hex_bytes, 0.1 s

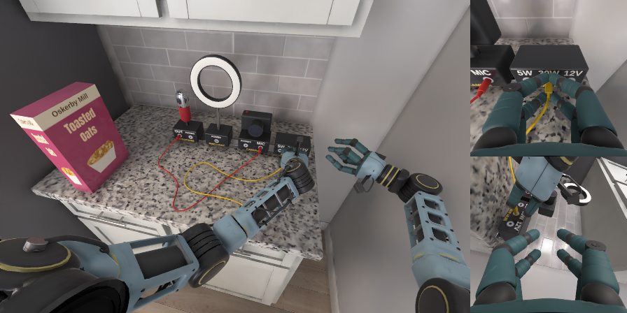R 312 412 469, -69 2 72, -22 -96 -19, 25, tips 19 -21 131, 19 20 131, -19 21 131, -19 -21 131. L 210 499 545, 19 42 89, 98 2 -22, 0, tips 18 6 130, 19 -5 130, -19 -9 131, -19 9 131. Base. Camera 554, 0 68 73, 100 0 0

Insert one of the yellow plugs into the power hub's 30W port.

800800800800800800C7780080080080080080080080080080080080080D7FC815800800800FF2800800800800800800800800800800800800800800800
